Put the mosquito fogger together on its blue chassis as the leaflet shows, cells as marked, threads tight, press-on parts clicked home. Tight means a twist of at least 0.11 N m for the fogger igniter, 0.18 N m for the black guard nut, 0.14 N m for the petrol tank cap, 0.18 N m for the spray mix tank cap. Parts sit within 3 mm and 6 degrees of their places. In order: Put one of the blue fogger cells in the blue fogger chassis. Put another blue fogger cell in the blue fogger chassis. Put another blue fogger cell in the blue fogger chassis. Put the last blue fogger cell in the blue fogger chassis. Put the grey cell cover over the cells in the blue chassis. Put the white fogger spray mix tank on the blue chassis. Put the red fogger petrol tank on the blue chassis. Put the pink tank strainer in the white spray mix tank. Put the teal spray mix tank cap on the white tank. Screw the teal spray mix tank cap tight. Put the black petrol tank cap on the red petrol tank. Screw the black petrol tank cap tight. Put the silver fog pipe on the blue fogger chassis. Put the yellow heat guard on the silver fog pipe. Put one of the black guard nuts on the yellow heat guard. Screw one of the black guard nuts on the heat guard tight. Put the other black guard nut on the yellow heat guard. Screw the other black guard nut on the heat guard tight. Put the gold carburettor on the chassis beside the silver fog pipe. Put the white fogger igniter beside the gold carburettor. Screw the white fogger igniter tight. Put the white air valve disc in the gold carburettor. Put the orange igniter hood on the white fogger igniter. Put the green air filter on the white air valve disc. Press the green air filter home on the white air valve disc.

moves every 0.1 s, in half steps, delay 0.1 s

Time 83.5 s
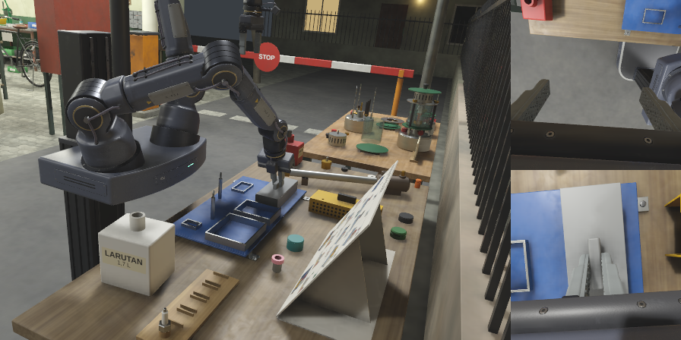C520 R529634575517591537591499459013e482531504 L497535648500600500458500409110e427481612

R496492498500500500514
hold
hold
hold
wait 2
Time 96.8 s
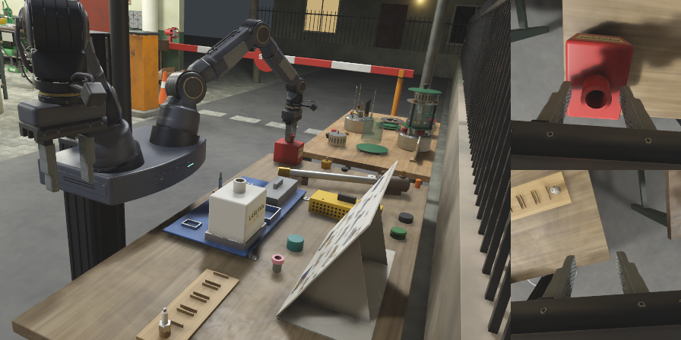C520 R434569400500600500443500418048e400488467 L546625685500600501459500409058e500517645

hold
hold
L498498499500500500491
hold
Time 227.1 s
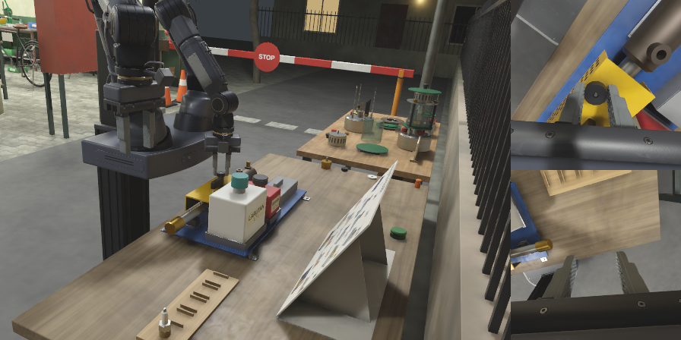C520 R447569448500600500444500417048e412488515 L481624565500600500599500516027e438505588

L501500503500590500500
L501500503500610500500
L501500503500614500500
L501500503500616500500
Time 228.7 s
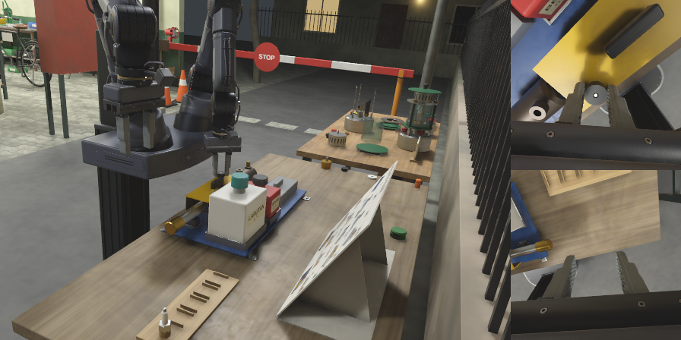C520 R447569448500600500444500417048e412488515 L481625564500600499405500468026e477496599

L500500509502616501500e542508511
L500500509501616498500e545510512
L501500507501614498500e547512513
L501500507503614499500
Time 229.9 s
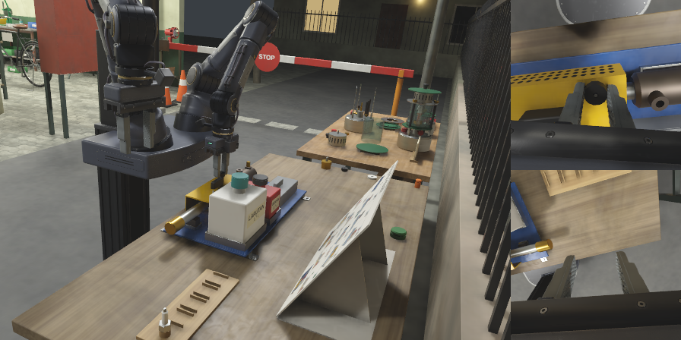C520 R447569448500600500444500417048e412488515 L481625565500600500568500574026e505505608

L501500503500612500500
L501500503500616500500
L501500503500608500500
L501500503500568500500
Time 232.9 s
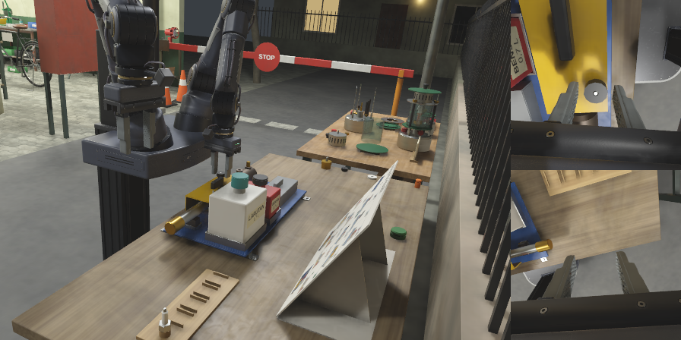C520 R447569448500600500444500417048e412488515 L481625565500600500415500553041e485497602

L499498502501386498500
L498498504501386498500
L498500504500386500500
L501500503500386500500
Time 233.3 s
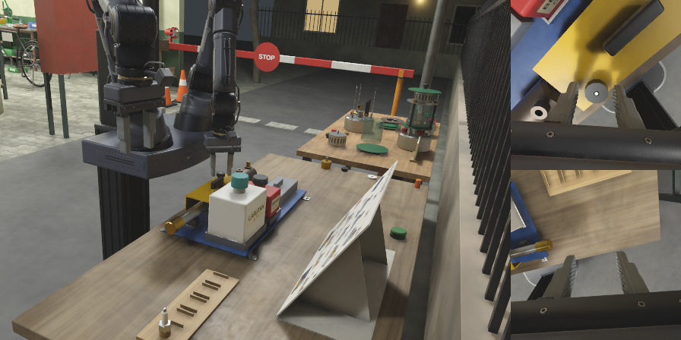C520 R447569448500600500444500417048e412488515 L481625565500600501408500461041e475496598

L501498503500386500500
L499498502498384499500
L498500504498384499500e443506484
L499500502500386500500
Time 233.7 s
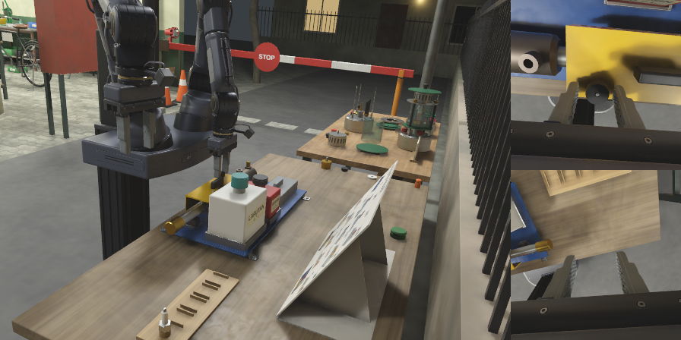C520 R447569448500600500444500417048e412488515 L481625565500600500459500409041e465496596

L499498502500384500500
L499498502500384500500
L498500504500386500500
L499500502500386500500
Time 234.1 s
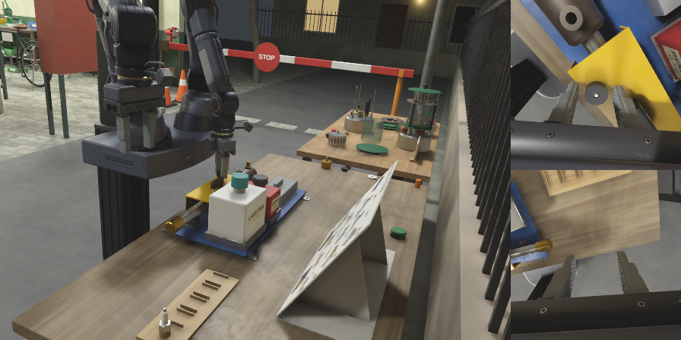C520 R447569448500600500444500417048e412488515 L481625565500600500551500414041e454498592

L499498502500386500500
L499498502500386500500
L498500504501384498500
L500500504501410498491
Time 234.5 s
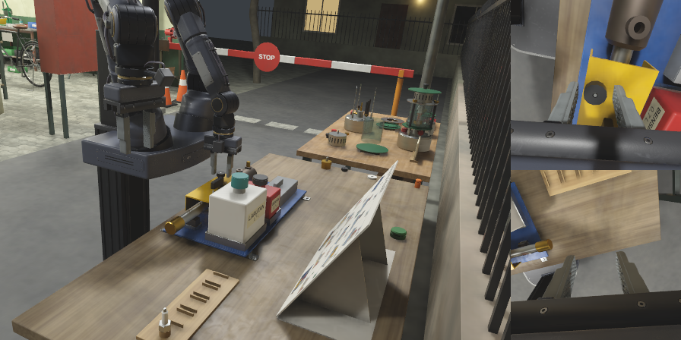C520 R447569448500600500444500417048e412488515 L481625565499600500598501481041e443502589

L499498502498456499500
hold
L499500502500500500500
L499500502500500500491
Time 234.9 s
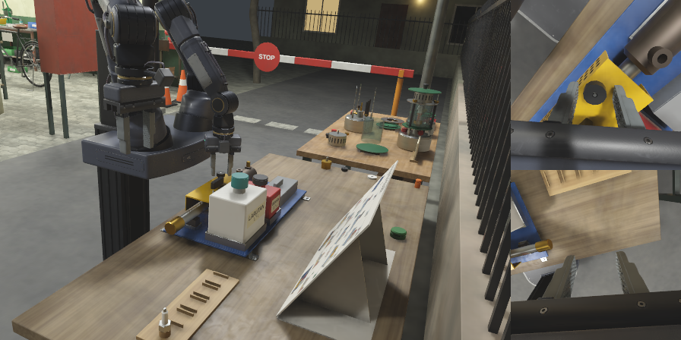C520 R447569448500600500444500417048e412488515 L481625565500600500598500522041e438505588

hold
L501498503500500500491
hold
hold
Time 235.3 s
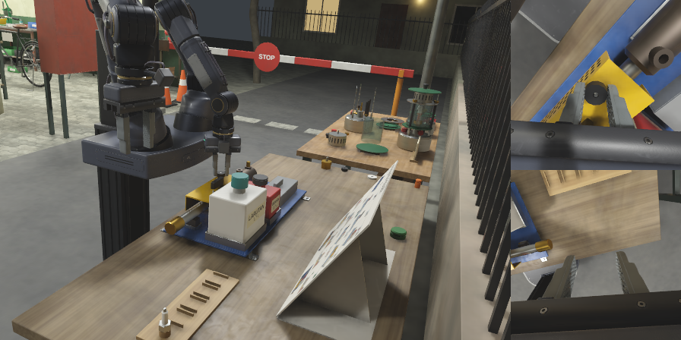C520 R447569448500600500444500417048e412488515 L481625565500600500598500522025e438505588

hold
L501498503500526500491
L501500503500570500500
L501500503500602500500
L501500503500614500500
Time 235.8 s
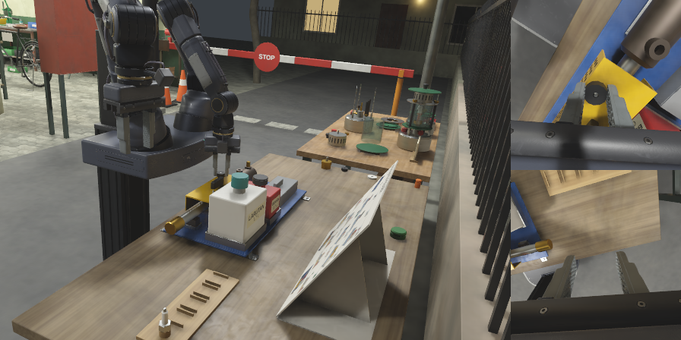C520 R447569448500600500444500417048e412488515 L481625565500600500600500508025e441503588

L501500503500616500500
L500500504500616500500
L500500504500614500500
L498500504500612500500
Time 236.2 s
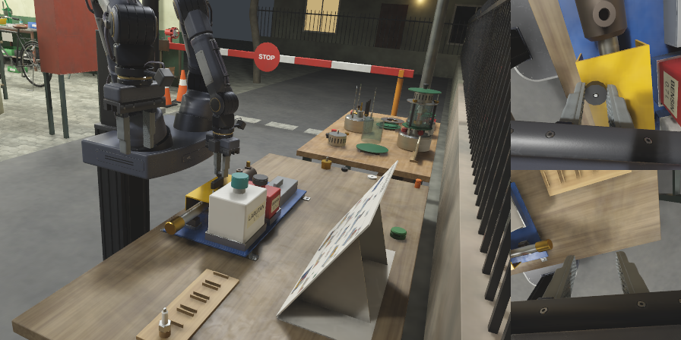C520 R447569448500600500444500417048e412488515 L481625564500600500565500424025e452499592

L498500504502616501500
L497500505502614501500
L497500505502612501500
L499500506502614501500
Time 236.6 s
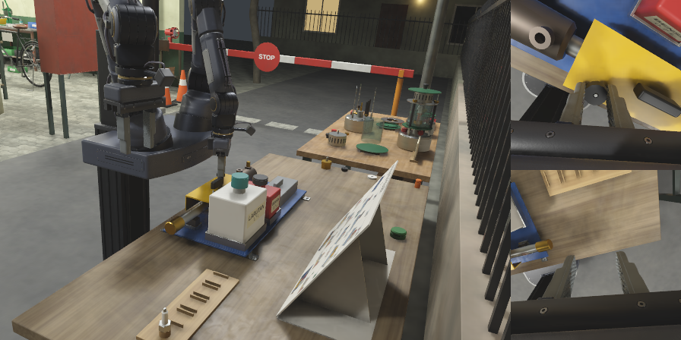C520 R447569448500600500444500417048e412488515 L481625564501600500498500400025e462496595

L499500506502616501500
L499500506502614501500
L498500508502614501500
L498500508502616501500
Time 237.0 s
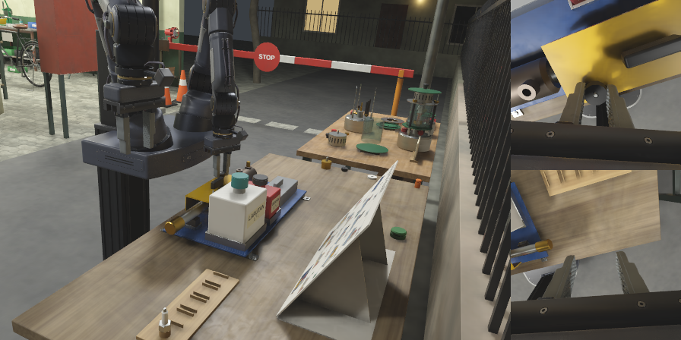C520 R447569448500600500444500417048e412488515 L481625564500600499425500434025e473496598

L498500508502614501500e537504511
L500500509503612499500e537506511
L500500509503612499500e545508512
L501500507501612498500e545510512
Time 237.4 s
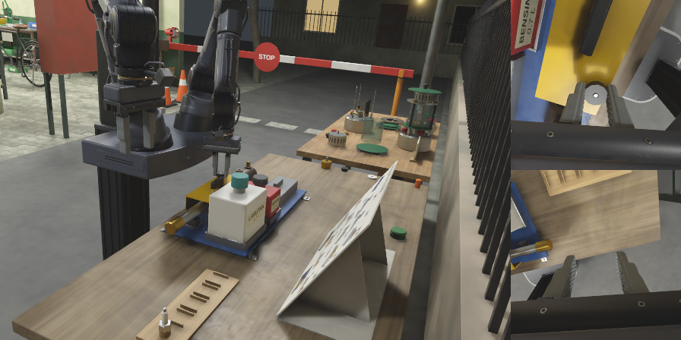C520 R447569448500600500444500417048e412488515 L481625564500600499403500524025e481497600

L501500507501616498500
L501500507500614500500
L501500507500614500500
L502500505501614498500
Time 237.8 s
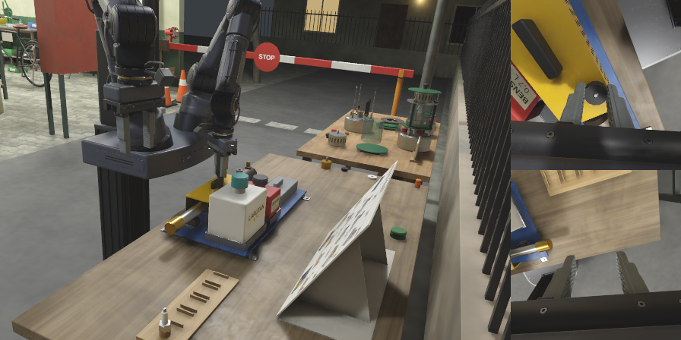C520 R447569448500600500444500417048e412488515 L481625564500600500453500588025e492499604

L502500505501614498500
L502500505500616500500e541520512
L502500505500614500500
L502500505500614500500
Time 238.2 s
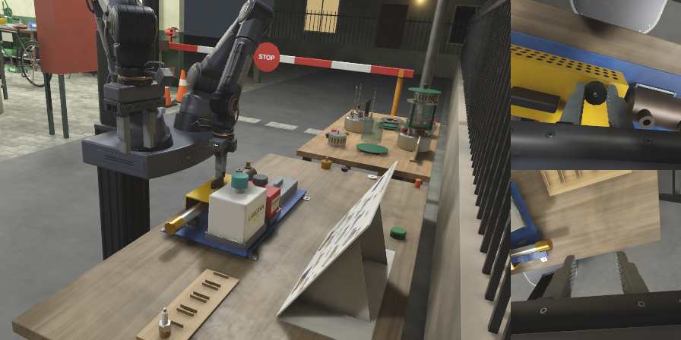C520 R447569448500600500444500417048e412488515 L481625564500600500535500594025e501503606

L503500504500614500500
L503500504500614500500
L501500503500614500500
L501500503500614500500
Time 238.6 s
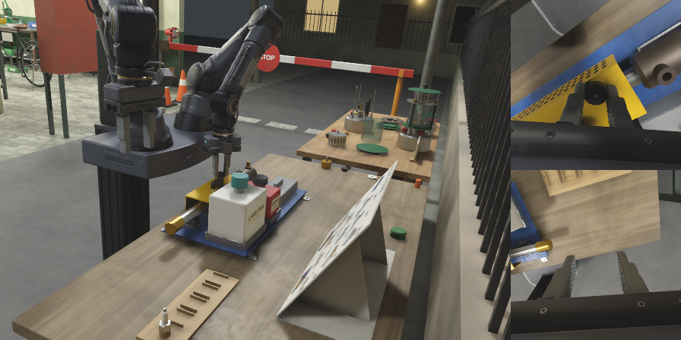C520 R447569448500600500444500417048e412488515 L481625565500600500593500537025e510509609

L501500503500588500500
L499498502500544500500
L499498502500512500500
hold
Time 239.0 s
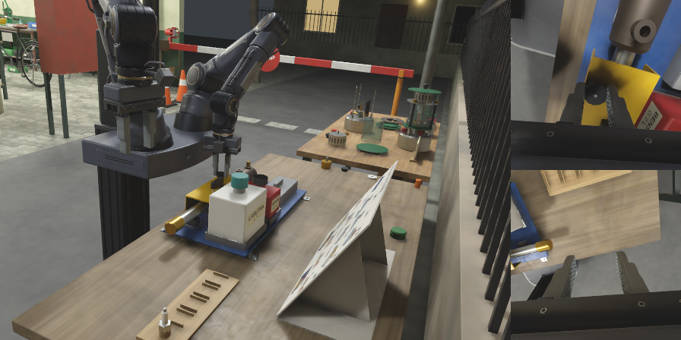C520 R447569448500600500444500417048e412488515 L481625565500600500597500476025e515513611

hold
L499498502500498500516
hold
hold
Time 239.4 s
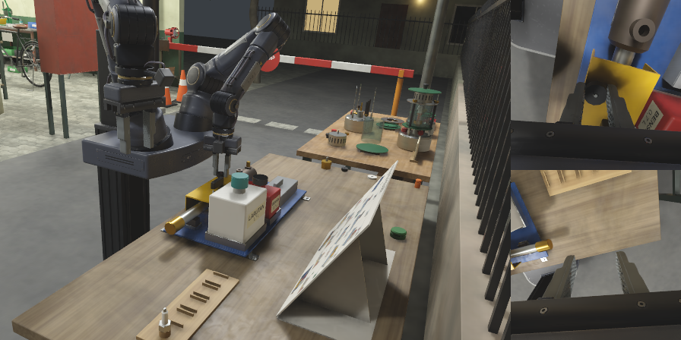C520 R447569448500600500444500417048e412488515 L481625565500600500597500476025e515513611

hold
hold
hold
L500500504500474500500
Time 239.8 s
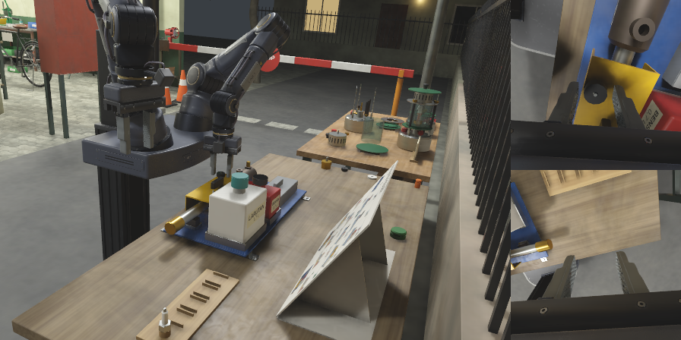C520 R447569448500600500444500417048e412488515 L481625564500600500597500476041e515513611

L500500504500428500500
L498500504500396500500
L496498503500382500500
L499498502500382500500
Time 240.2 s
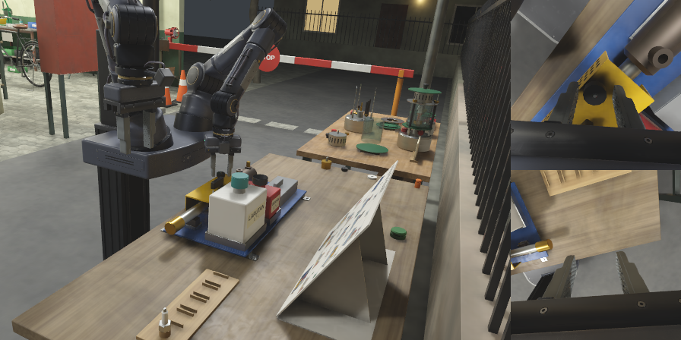C520 R447569448500600500444500417048e412488515 L481625565500600500598500521041e511510610

L499498502500382500500
L499500502501382498500
L499500502501382498500
L499498502500380500500
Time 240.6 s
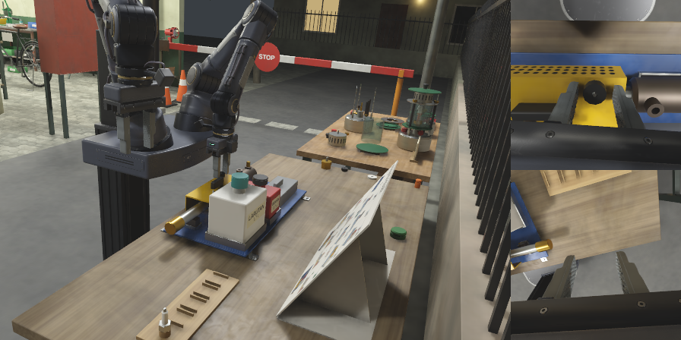C520 R447569448500600500444500417048e412488515 L481625565500600500538500593041e503504607

L500498504500382500500e449476485
L500498504501380498500
L499498502501382498500
L499500502500380500500
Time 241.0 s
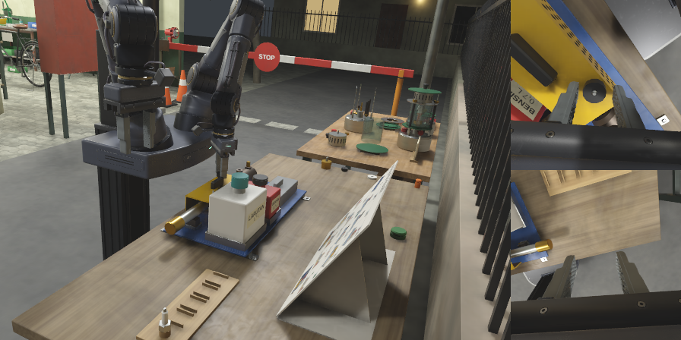C520 R447569448500600500444500417048e412488515 L481625565500600500453500588041e493499604

L499500502500382500500
L499498502500384500500
L499498502500382500500
L498500504500384500500
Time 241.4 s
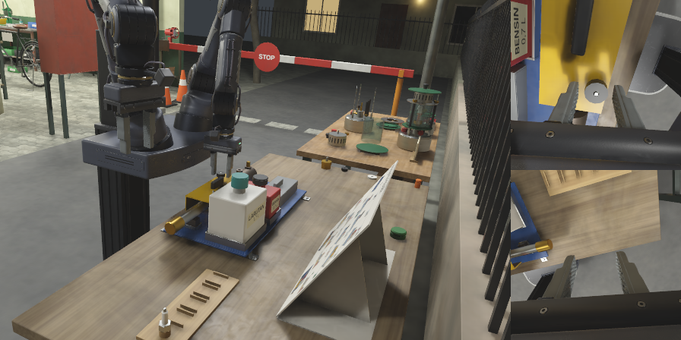C520 R447569448500600500444500417048e412488515 L481625565500600500402500520041e483497601

L498500504501382498500
L499498502501380498500
L499498502500380500500
L500500504500382500500
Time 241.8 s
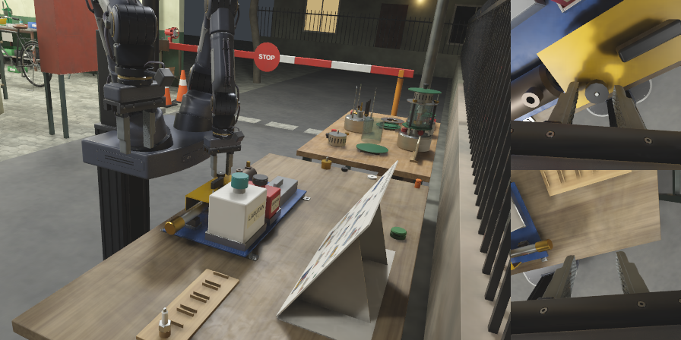C520 R447569448500600500444500417048e412488515 L481625565500600500421500438041e473496597

L500500504500382500500
L499498502500382500500
L499498502498382499500
L499500502498408499491
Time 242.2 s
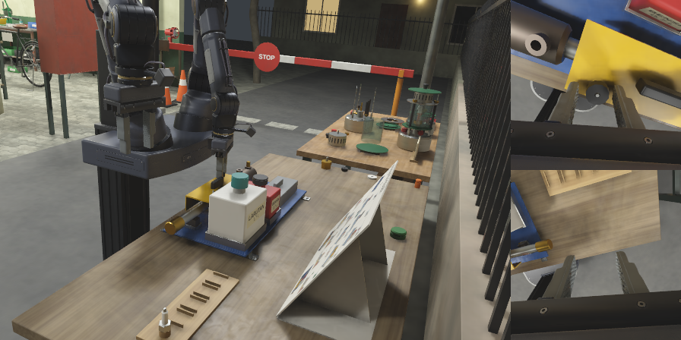C520 R447569448500600500444500417048e412488515 L481625565500600500497500400041e463496595

L498500504500456500500
hold
L499498502500500500500
L499498502500500500491
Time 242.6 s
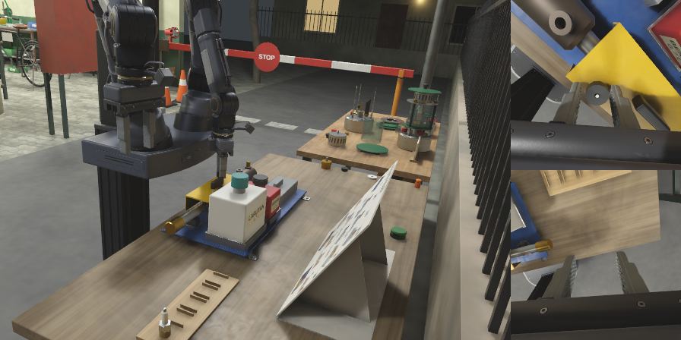C520 R447569448500600500444500417048e412488515 L481625565500600500528500404034e458497593

hold
L499500506500502500491
hold
hold
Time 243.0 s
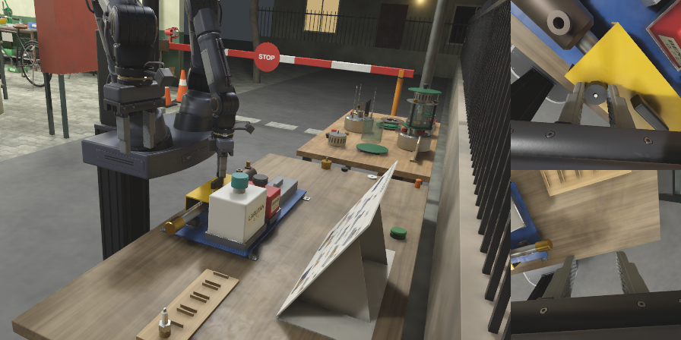C520 R447569448500600500444500417048e412488515 L481625564500600500528500404027e458497593

L498500504500500500500
L498500504500526500500
L497500505500572500500
L497500505500606500500
L499500506500618500500
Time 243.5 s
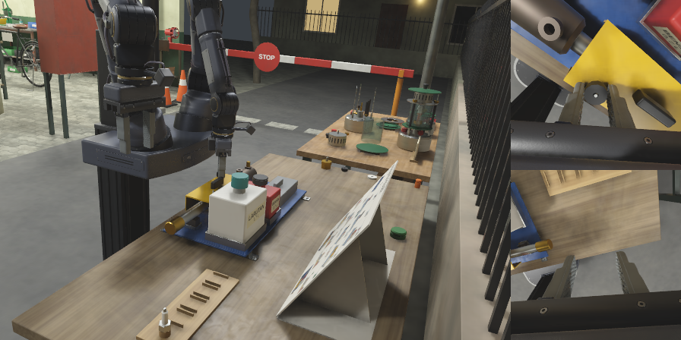C520 R447569448500600500444500417048e412488515 L481625564500600500515500401027e461497594

L499500506500618500500
L499500506502618501500
L499500506502618501500
L498500508502618501500
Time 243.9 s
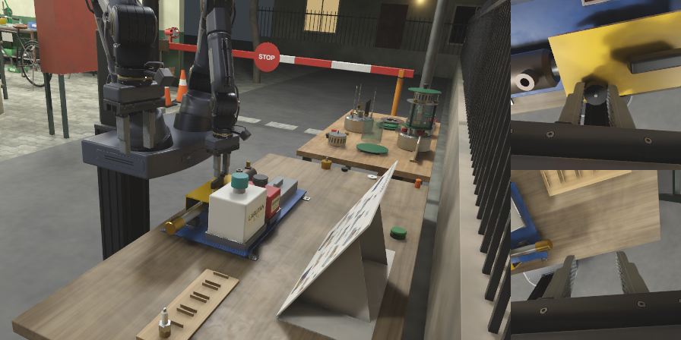C520 R447569448500600500444500417048e412488515 L481625564500600500428500430027e471496597

L498500508502620501500
L498500508502622501500
L500500509500620500500
L501500507500622500500
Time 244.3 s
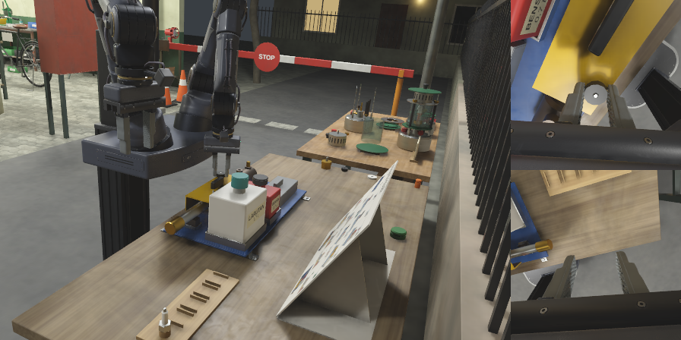C520 R447569448500600500444500417048e412488515 L481625564500600500400500508027e481496600

L501500507502622501500e544512514
L501500507503620499500
L501500507501620498500
L501500507501618498500
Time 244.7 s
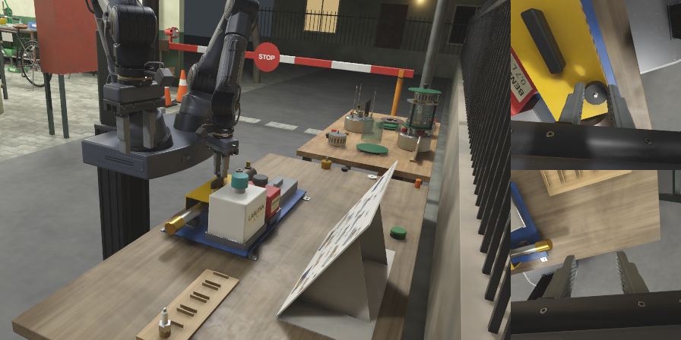C520 R447569448500600500444500417048e412488515 L481625564500600500442500581027e490499603

L502500505500618500500
L502500505500618500500
L502500505500618500500
L502500505500616500500
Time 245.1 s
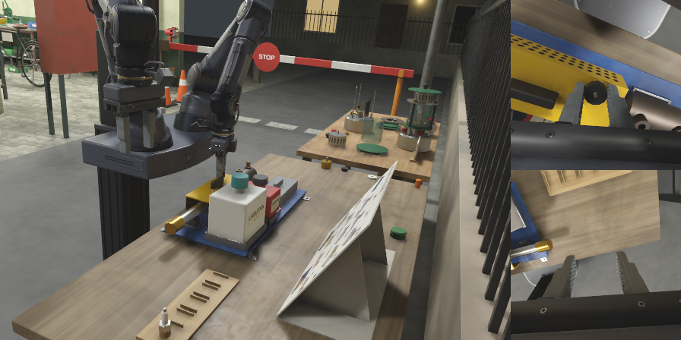C520 R447569448500600500444500417048e412488515 L481625564500600500514500599027e500503606

L502500505500618500500
L503500504500620500500
L501500503500598500500
L501500503498552499500
